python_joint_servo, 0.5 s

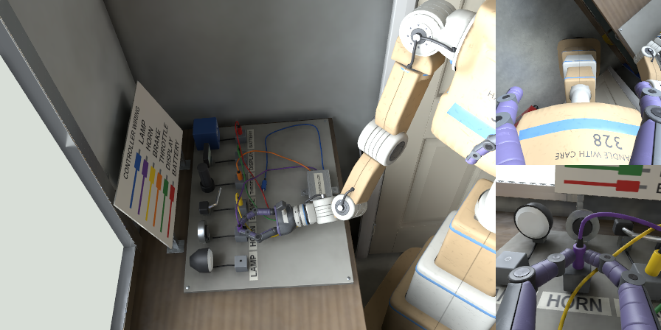R joints 13 3 10 25 43 31 122, 400 -539 924, 68 -72 -16, -72 -69 1, 7, tips 0 -11 145, 0 12 146. L joints 161 -12 -117 81 -49 74 -75, 284 -3 1446, 0 0 -100, 0 -100 0, 126, tips 0 75 146, 0 -74 147. Torso joints 738. Base. Camera 851 -1 2090, -42 -45 -79, -63 77 -10
right.servo_j([0.230, 0.044, 0.169, 0.445, 0.756, 0.548, 2.132])
right.gripper.move(0.007)
right.move_thumb(0.000, -0.011, 0.145)
right.move_index(0.000, 0.012, 0.146)
left.servo_j([2.804, -0.209, -2.047, 1.420, -0.847, 1.292, -1.303])
left.gripper.move(0.126)
left.move_thumb(0.000, 0.075, 0.146)
left.move_index(0.000, -0.074, 0.147)
torso.move(0.738)
base.move(0.000, 0.000, 0.000)

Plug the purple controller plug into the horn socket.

right.servo_j([0.237, 0.043, 0.185, 0.428, 0.749, 0.565, 2.126])
right.gripper.move(0.030)
right.move_thumb(0.000, -0.024, 0.146)
right.move_index(0.000, 0.024, 0.147)
